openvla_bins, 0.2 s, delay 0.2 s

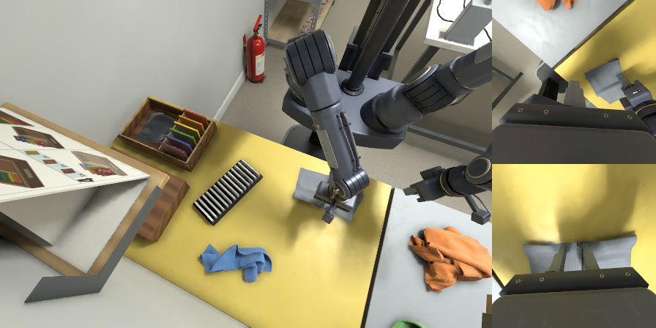R 274 140 790, 4 42 91, -90 -38 22, 32. L 474 78 667, -8 26 96, -94 30 -16, 0. Base. Camera 801, -4 -42 -91

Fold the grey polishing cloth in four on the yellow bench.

128 128 128 128 128 128 56 128 128 128 128 128 128 0 128 128 128
